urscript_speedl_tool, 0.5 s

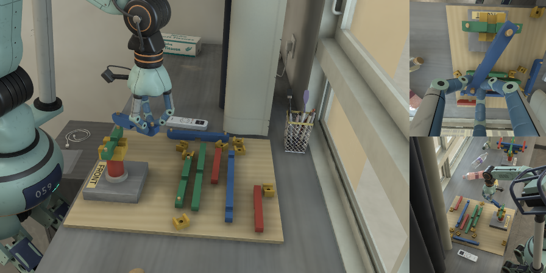R -113 442 732, -3 100 -1, 54 2 84, 11, tips 0 -18 145, 6 10 141, -5 10 141. Base. Camera 1466, 2 54 84, 100 -3 0

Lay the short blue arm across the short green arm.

speedl(in_tool([0.099, 0.001, 0.002, 0.04, -0.01, -0.65]), a=5)
rq_move(218)
set_thumb([0.000, 0.000, 0.000])
set_index([0.000, 0.000, 0.000])
set_middle([0.000, 0.000, 0.000])
set_base([0.000, 0.000, 0.000])
